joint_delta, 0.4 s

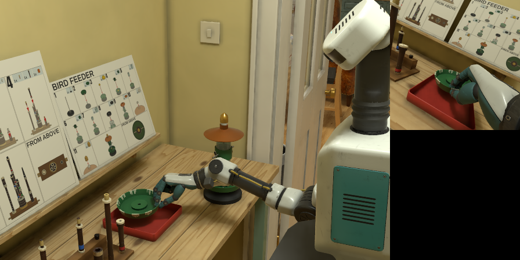R joints 23 22 84 59 -41 -24, 635 -283 833, 45 36 -81, 84 12 52, 0, tips 15 41 123, 24 52 126, 6 53 125, -10 43 56, -22 41 51. Torso joints 318. Base. Camera -93 917 1623, 42 -83 -36, -89 -45 0

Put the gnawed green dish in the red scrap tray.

R528478436471473491500t509541474i493475486m498477484r500499500l501499501 B500500500
